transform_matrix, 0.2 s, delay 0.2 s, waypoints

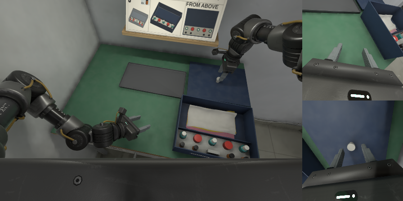R 642 -393 71, -1 0 -100, 98 -19 0, 54. L 366 40 50, 47 -67 -58, -73 -66 18, 62. Base. Head 0 60. Camera 117 0 688, 50 0 -87, 0 -100 0
right matrix: 0.193 0.981 -0.005 0.642 0.981 -0.193 -0.002 -0.393 -0.003 -0.005 -1.000 0.071; gripper: 0.054
left matrix: 0.503 -0.726 0.470 0.366 -0.336 -0.665 -0.667 0.040 0.796 0.178 -0.578 0.050; gripper: 0.062
base: 0.000 0.000 0.000
head: 0.001 1.046

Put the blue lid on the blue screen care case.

right matrix: 0.195 0.981 0.004 0.637 0.981 -0.195 0.001 -0.393 0.002 0.004 -1.000 0.051; gripper: 0.049
left matrix: 0.502 -0.726 0.470 0.367 -0.343 -0.666 -0.662 0.040 0.794 0.172 -0.583 0.049
base: 0.000 0.000 0.001
head: 0.003 1.046
